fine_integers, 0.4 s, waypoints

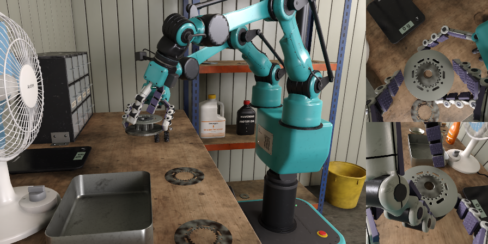R 670 460 110, 28 80 -53, 94 -33 0, 106. L 676 460 142, 40 -21 -89, -45 -89 0, 103. Camera 663 1263 344, -12 -96 -27, -99 13 -1
66983,45974,11050,-19130,-13598,-10580,10605,67642,45962,14199,28706,-6884,6865,10279

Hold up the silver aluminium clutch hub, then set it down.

66992,45955,11086,-19119,-13597,-10594,9397,67654,45992,13108,28710,-6881,6852,9331
